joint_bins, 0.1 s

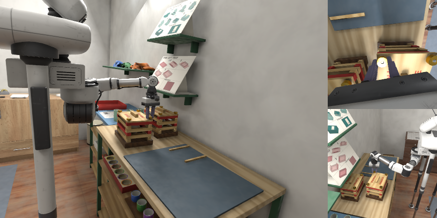R joints -78 97 80 103 81 98 57, 681 216 188, 0 0 -100, -99 -12 0, 27. Torso joints 645. Base. Camera 116 -753 490, 55 80 -21, 83 -55 9

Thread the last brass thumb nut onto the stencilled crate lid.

128 126 126 128 129 130 171 41 128 128 128 128
